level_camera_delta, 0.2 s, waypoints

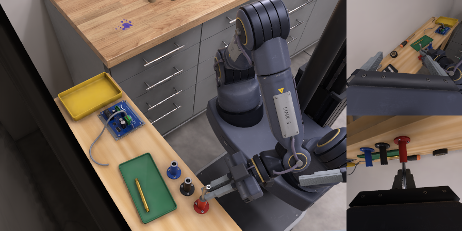R 95 750 309, -87 42 -26, 29 0 -96, 8. L 251 550 202, -89 45 6, 19 25 95, 110. Camera 836, 1 81 59, 100 -1 0

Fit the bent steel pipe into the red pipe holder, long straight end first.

R500502500500500500492 L500500500500500500500
